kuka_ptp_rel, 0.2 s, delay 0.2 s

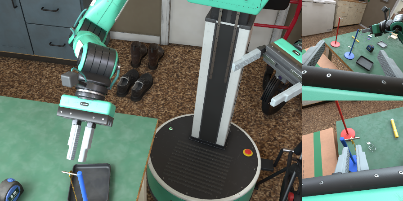R joints 42 19 -36 93 -164 70 29, 774 -132 1063, 78 13 -62, 17 -99 0, 15. L joints 31 67 -46 139 8 -30 -116, 526 173 1176, 79 -59 -16, -58 -81 9, 110. Torso joints 759. Camera 1135 188 1631, -68 -29 -67, -39 92 0

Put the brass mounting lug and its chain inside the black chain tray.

R: PTP_REL {A1 0.47, A2 -0.58, A3 -0.49, A4 -2.26, A5 -0.12, A6 -1.59, A7 -0.10}
L: PTP_REL {A1 -0.25, A2 -0.06, A3 0.04, A4 -0.07, A5 -0.26, A6 0.10, A7 0.05}
SET_torso({t1 1.3})
